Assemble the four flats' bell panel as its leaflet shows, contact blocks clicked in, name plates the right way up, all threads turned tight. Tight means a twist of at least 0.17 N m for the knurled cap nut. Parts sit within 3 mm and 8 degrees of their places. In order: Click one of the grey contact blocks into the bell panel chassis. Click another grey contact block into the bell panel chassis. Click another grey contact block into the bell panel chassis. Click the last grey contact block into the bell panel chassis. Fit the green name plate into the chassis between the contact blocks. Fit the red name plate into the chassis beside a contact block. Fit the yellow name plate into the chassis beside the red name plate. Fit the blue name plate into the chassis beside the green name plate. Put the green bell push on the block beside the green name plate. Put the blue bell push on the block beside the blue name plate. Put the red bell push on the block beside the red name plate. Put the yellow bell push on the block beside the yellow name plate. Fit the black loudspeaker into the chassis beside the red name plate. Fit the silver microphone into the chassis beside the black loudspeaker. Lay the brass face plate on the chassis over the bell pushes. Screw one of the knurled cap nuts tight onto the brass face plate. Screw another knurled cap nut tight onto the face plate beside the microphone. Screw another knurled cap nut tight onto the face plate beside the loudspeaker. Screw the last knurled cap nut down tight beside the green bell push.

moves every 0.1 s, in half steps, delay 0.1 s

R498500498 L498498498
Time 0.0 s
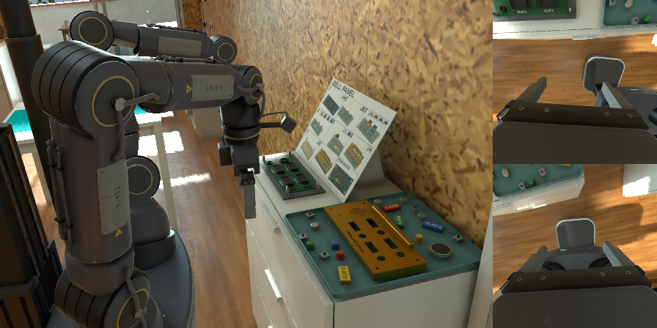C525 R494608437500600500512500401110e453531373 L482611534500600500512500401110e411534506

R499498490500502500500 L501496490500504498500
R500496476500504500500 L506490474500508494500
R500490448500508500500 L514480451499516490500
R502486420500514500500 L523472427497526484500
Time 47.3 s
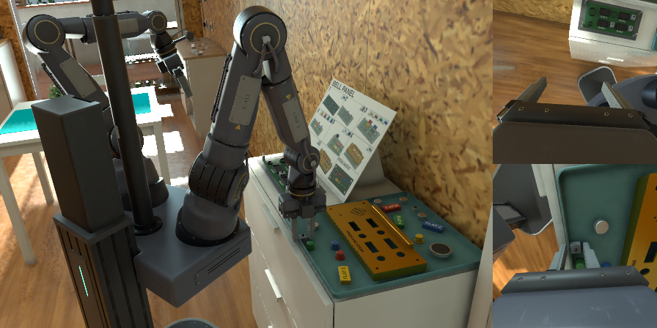C525 R527667487500600500598500522030e506534476 L446595598529595510532500405110e366537545

hold
hold
hold
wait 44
R500498500502502498510
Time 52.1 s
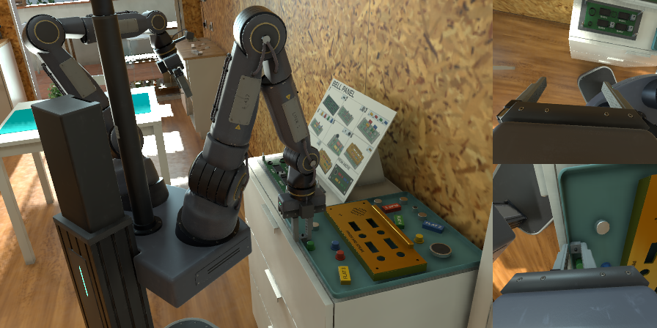C525 R527667487500600500597501523023e506534476 L446595598529595510532500405110e366537545

R500498500502502498509
R500500500500502500500
hold
hold
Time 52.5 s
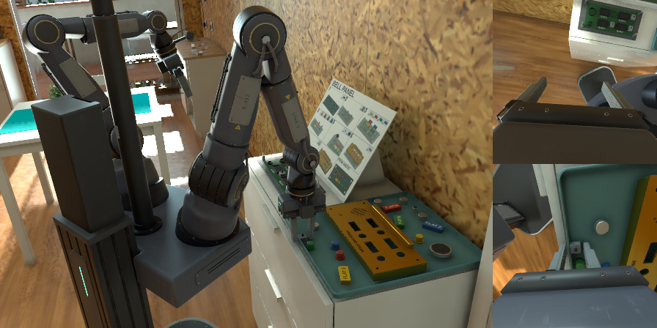C525 R527667487500600500597500523033e506534476 L446595598529595510532500405110e366537545

R498498498
hold
hold
hold
R500486500
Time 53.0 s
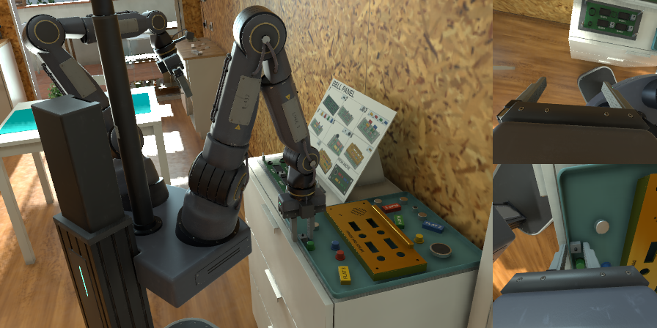C525 R527667487500600500598500522032e506534476 L446595598529595510532500405110e366537545

R500474500
R498460502502500500500
R498454500
R500462498500500500500
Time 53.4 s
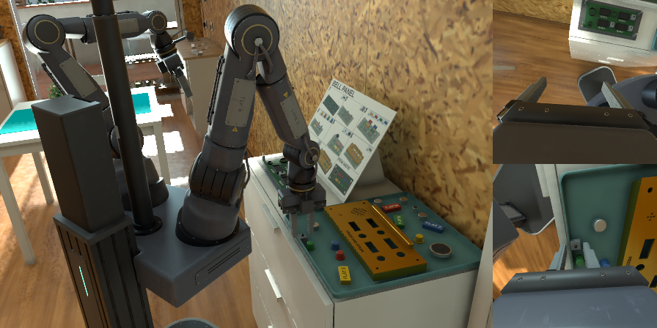C525 R527663487500600500598500522032e500533467 L446595598529595510532500405110e366537545

R502476496
R500486498
hold
hold
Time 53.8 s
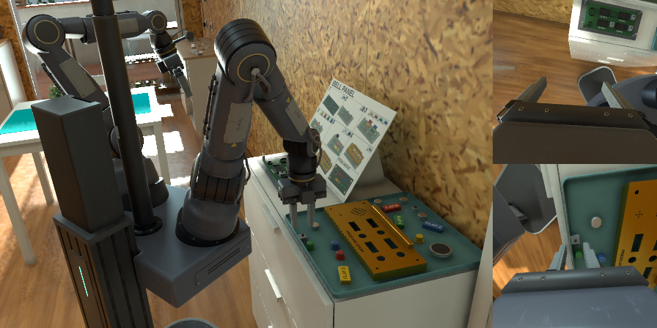C525 R527657487500600500598500522032e498538446 L446595597529595510532500405110e366537545

hold
hold
hold
hold
R498512500
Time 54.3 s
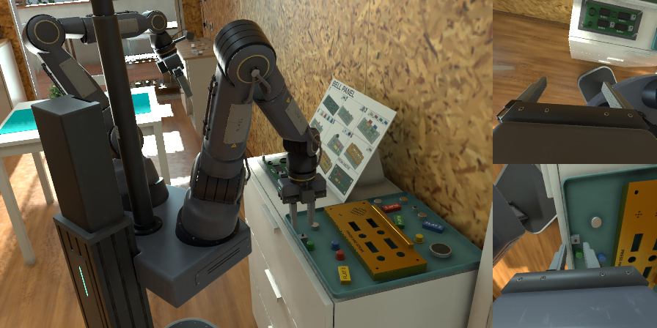C525 R527657487500600500598500522032e498538446 L446595597529595510532500405110e366537545

R498526502500498500500
R500536504500496500500e513466655
R504542500e527484648
R502538496e538504591
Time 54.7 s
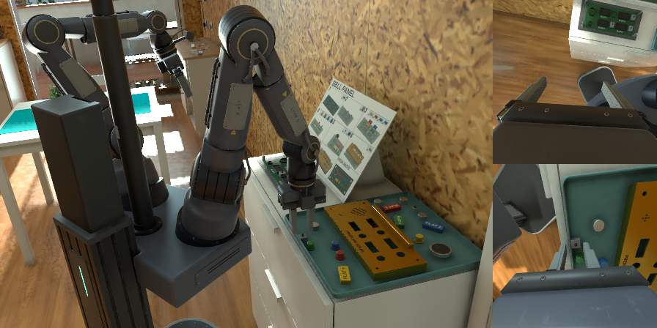C525 R527662487500600500597500524032e499533464 L446595598529595510532500405110e366537545

R500526496e531508542
R500512500e517504511
hold
hold
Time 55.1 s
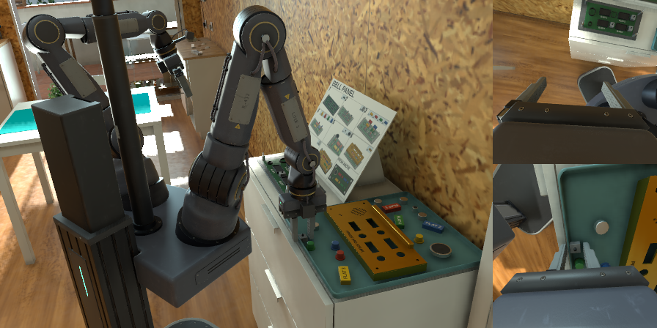C525 R527667487500600500597500524032e505534477 L446595598529595510532500405110e366537545

R498498500500500500468
hold
hold
hold
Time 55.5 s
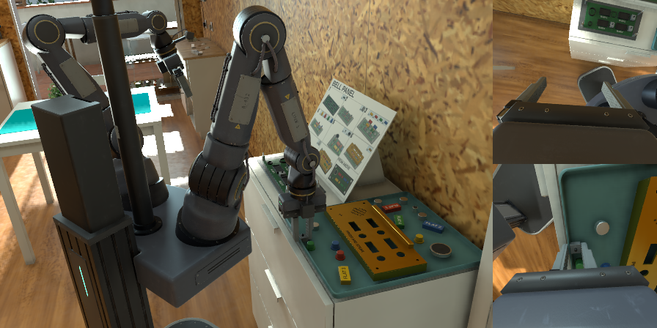C525 R527667487499600500597501524024e505534477 L446595598529595510532500405110e366537545

hold
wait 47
R500500500500500498510
R500500500500500498509
hold
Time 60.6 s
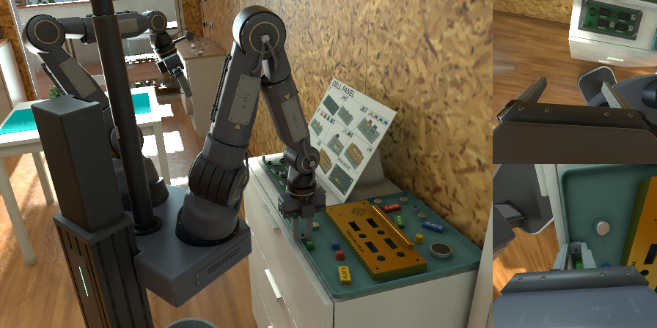C525 R527667487500600500597500524023e505534477 L446595598529595510532500405110e366537545

hold
hold
hold
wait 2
R500486498
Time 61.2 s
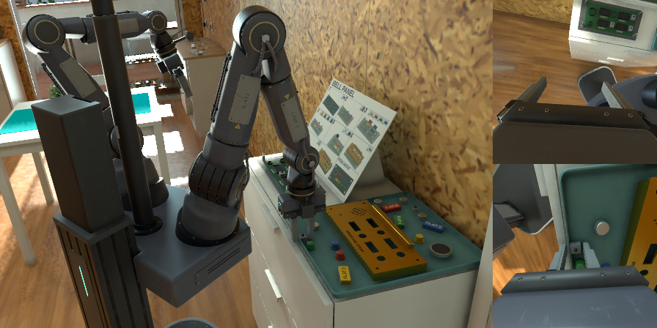C525 R527667487500600500597500524032e505534477 L446595598529595510532500405110e366537545

R500474500
R498462500e462494417
R498456500500500502500e472514358
R500462498e489532345
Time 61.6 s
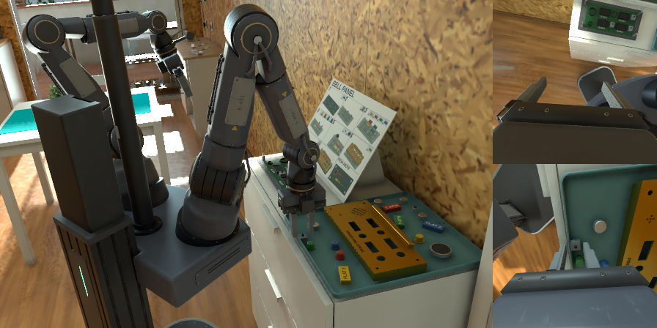C525 R527663487500600500597500524032e500533469 L446595598529595510532500405110e366537545

R502474496e498532392
R500486498e500520444
Re499506482
R500498500500500498500
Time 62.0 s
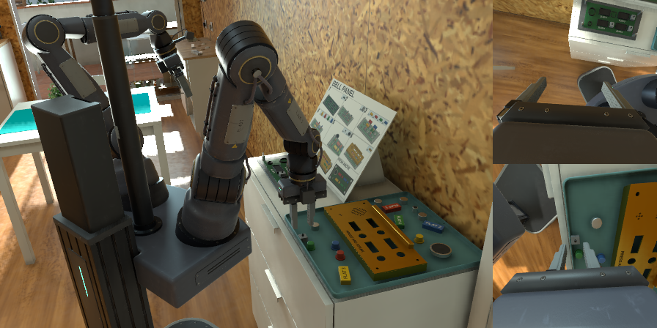C525 R527657487499600500597501524032e499539445 L446595597529595510532500405110e366537545

hold
hold
hold
hold
hold
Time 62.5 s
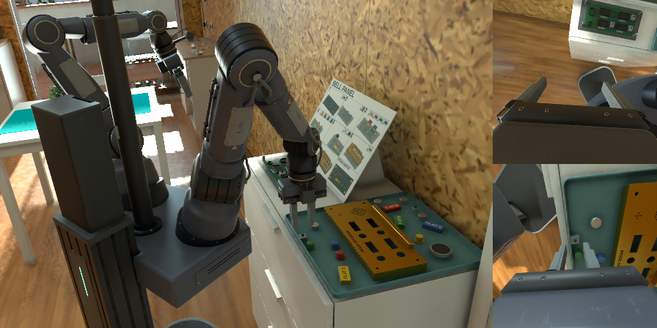C525 R527657487500600500597500524032e499539444 L446595597529595510532500405110e366537545

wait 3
R500500500500516500497
R500500500500532500500
R500498500500552500500
R500498500500568500500
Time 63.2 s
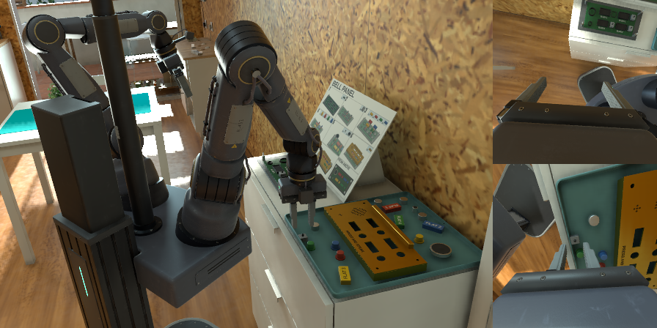C525 R527657487500600500600500509032e498538446 L446595597529595510532500405110e366537545

R500498500500576500500
R502500502500578500500
R502500502500578500500
R502498500500578500500
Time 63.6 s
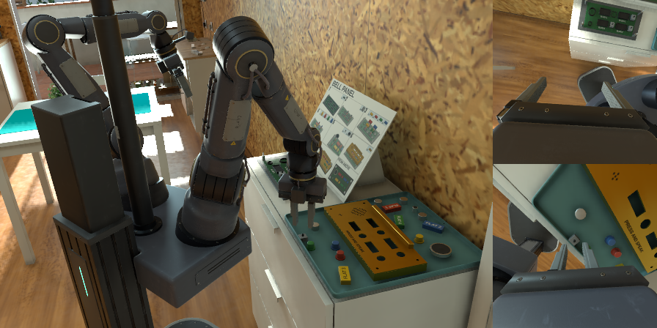C525 R528657487500600500590500457029e497537449 L446595597529595510532500405110e366537545

R500498500500580500500
R500498500500578500500
R500500502500572500500
R502500500500564500500
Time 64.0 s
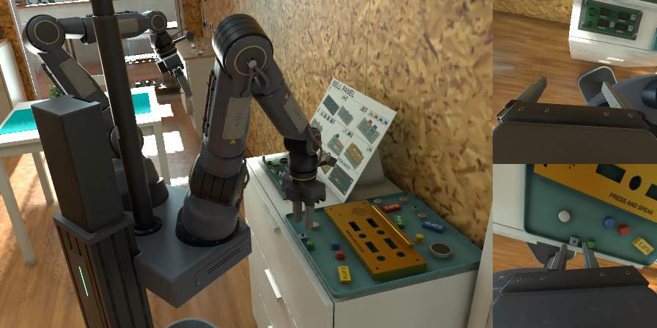C525 R528657487500600500554500416029e497536451 L446595597529595510532500405110e366537545

R500500500500548500500
R500498500500532500500
R498498500500518500500
hold
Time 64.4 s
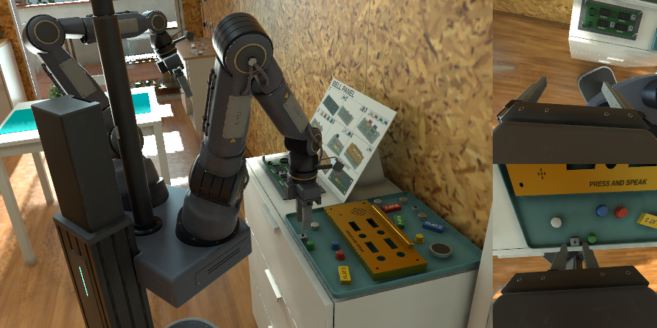C525 R528657488500600500525500403029e497536452 L446595597529595510532500405110e366537545

hold
R500500500
hold
hold
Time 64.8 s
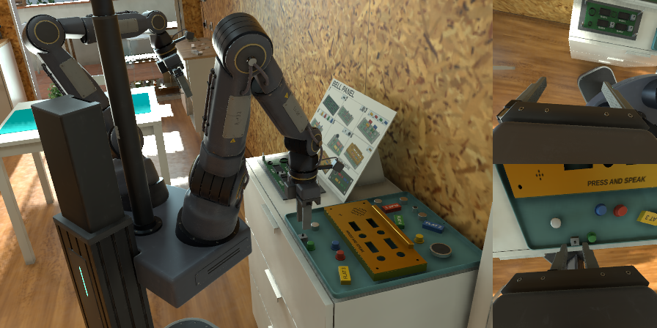C525 R528657488500600500524500403029e497536452 L446595597529595510532500405110e366537545

hold
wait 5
R500512500502496500500
R500526500502494500500
R500538500500494500500e529486600
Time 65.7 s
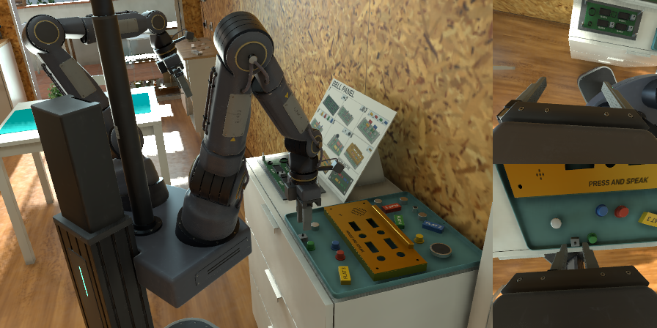C525 R528658488500600500525501403029e498535454 L446595597529595510532500405110e366537545

R502542500e536494611
R502536498500498498500e536502585
R500524498e527506542
R498512498e515504517
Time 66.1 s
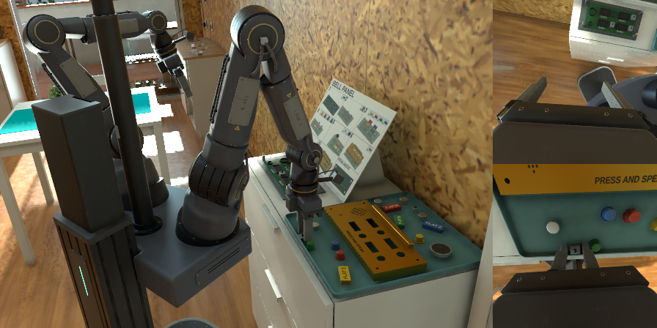C525 R529666488500600500528500404029e504534474 L446595598529595510532500405110e366537545

hold
hold
R498498500500500500471
hold
R500500500
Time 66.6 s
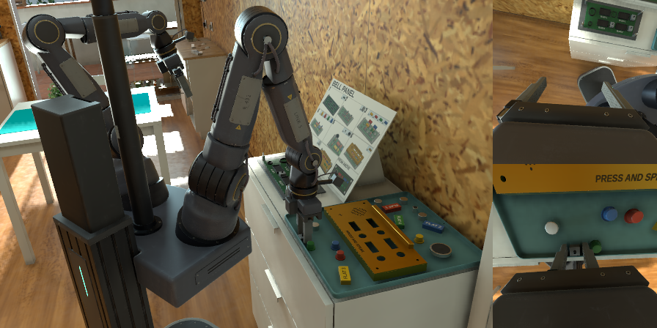C525 R528667488500600500528500404029e506534476 L446595598529595510532500405110e366537545

hold
hold
hold
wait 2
R498482498
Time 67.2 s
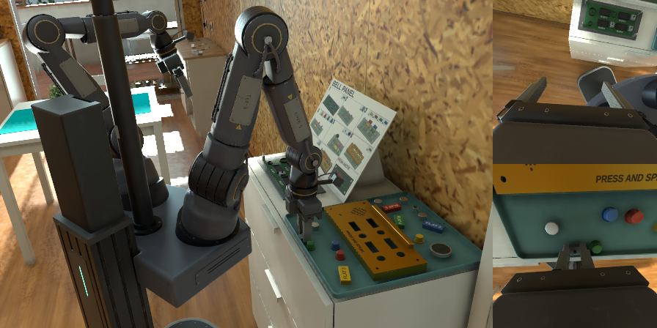C525 R529667488500600500528500404019e506534476 L446595598529595510532500405110e366537545

R498464502500502500500
R499444518500516500500
R502434534500530502500
R504448560500542500500
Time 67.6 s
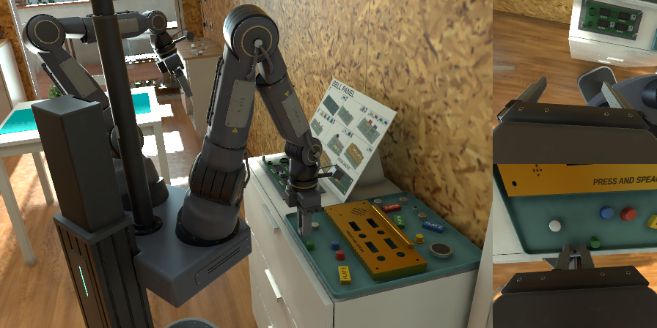C525 R528661489500600501524500403019e500533465 L446595598529595510532500405110e366537545

R506470589500550500500e504490558
R506490613498554500500e502480633
R506498617500554502500
R504500615502552500500
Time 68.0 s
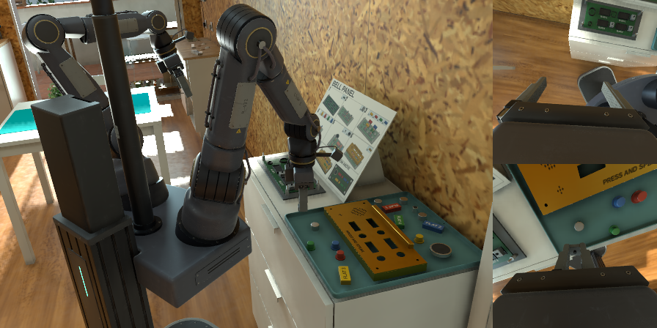C525 R530654506500600499491499400019e499532470 L446595597529595510532500405110e366537545

R504500613502552500500
R506500613502552500500
R506500617502554500500
R506500617502552500500
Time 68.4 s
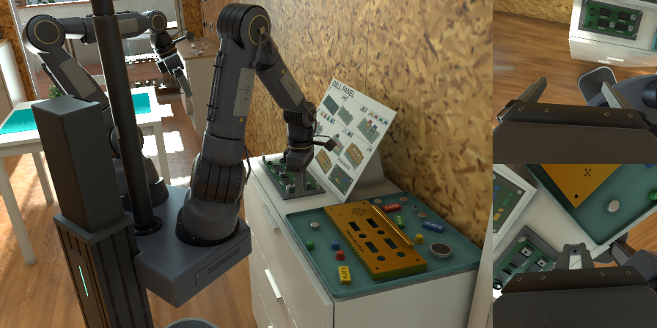C525 R531654529500600499455499411019e497534494 L446595598529595510532500405110e366537545

R506498613502552500500
R506498613502552498500
R506500613502552498500
R506502611502552500500
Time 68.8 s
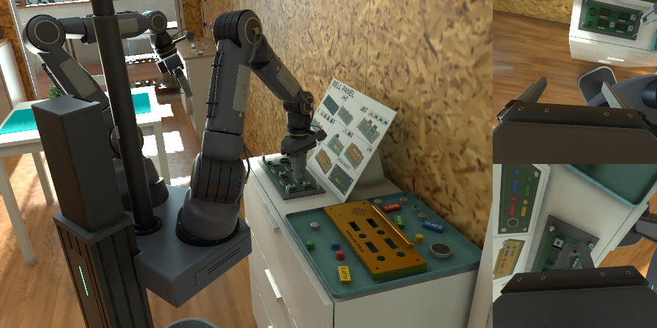C525 R532654553500600499425500433019e493539514 L446595598529595510532500405110e366537545

R506504607502552500500
R504518586502546500500
R504536560502538500500
R504540532502526500500
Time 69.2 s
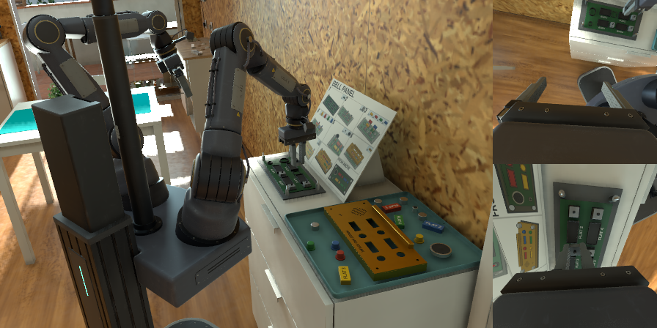C525 R533655574500600499407500464019e489549530 L446595598529595510532500405110e366537545

R503532512502516500500
R500514500
R498506496500502500500
hold
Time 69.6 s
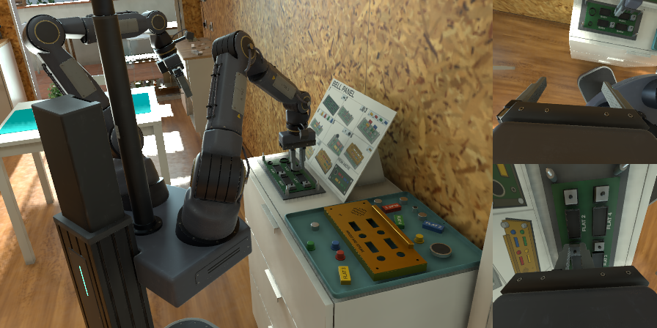C525 R533662579500600500403500477019e490554536 L446595598529595510532500405110e366537545

hold
hold
R500498498
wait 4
R500498496
hold
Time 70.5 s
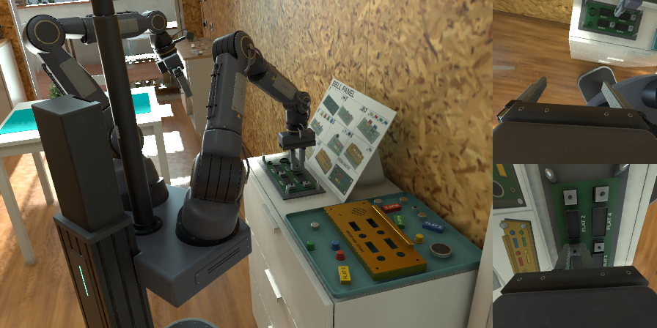C525 R533662579500600500403500476019e490554536 L446595598529595510532500405110e366537545

hold
R498498498
hold
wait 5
R500508504
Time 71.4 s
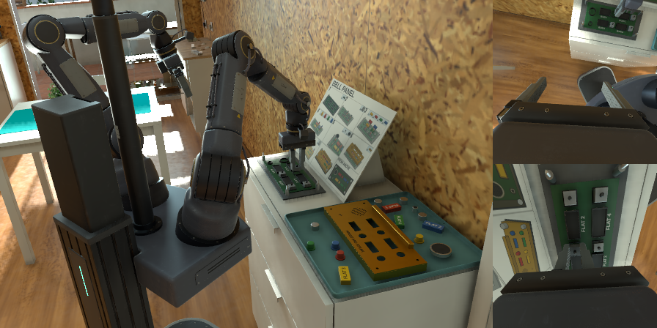C525 R533662578500600500403500476019e490554536 L446595598529595510532500405110e366537545

R497516508
R498518506
R500512500
R500510498
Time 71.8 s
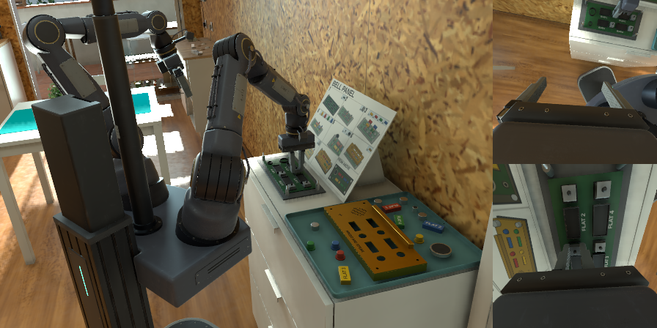C525 R533665580500600500403500477019e490556537 L446595598529595510532500405110e366537545

R500510498
R500512498
R500516498
R500518498
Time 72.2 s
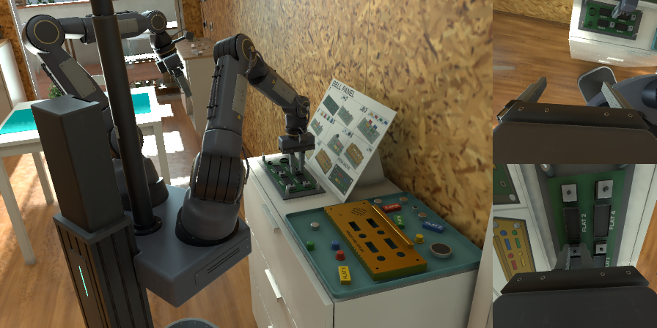C525 R533666580500600500403500476019e490557538 L446595598529595510532500405110e366537545

hold
R500516498500500500500
hold
R500514498
R500510498
R500504498
R500500498
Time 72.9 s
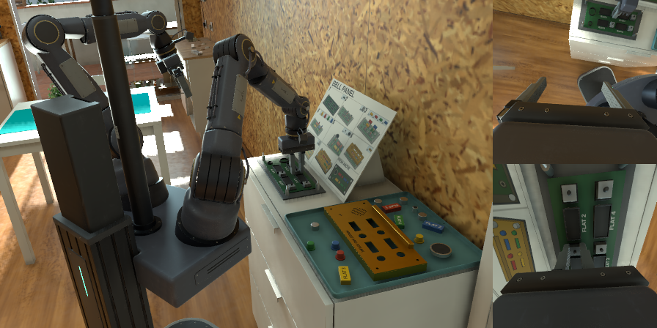C525 R533666580500600500403500476019e490557538 L446595598529595510532500405110e366537545

R500496498
hold
R500494500
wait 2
R500494500500500500510
R500494500500500500508
